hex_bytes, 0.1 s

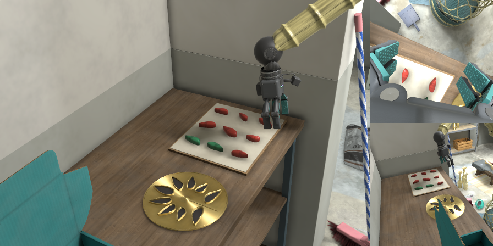R 255 758 1178, 14 97 -19, -39 -13 -91, 112. Camera 896, -3 54 84, 100 6 0

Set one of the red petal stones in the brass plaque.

7917E486180D7F67F5000
